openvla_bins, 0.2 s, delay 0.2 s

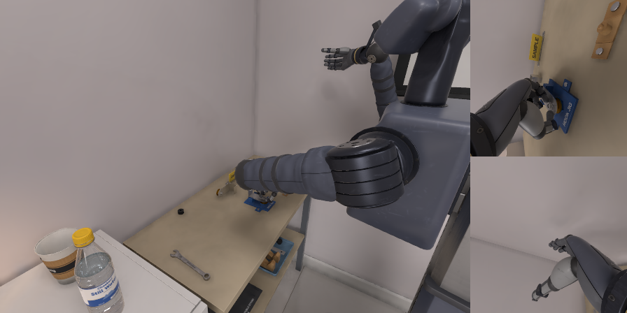R 395 -444 999, -87 -25 44, 47 -10 88, 96, tips 15 -12 123, 21 106 124, 4 106 125, -13 107 122, -28 104 102. L 119 190 1012, -46 88 8, 54 35 -76, 10, tips 17 -29 106, 18 -64 108, 7 -44 74, -10 -40 66, -21 -39 60. Base. Camera 603, -1 -92 -39

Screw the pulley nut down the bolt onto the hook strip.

128 128 128 128 128 128 255 128 128 128 128 128 128 128 128 128 128 128 128 128 128 128 128 128 128 129 130 129 0 128 128 128 129 131 128 128 128 128 128 128 128 128 128 128 128 128 128
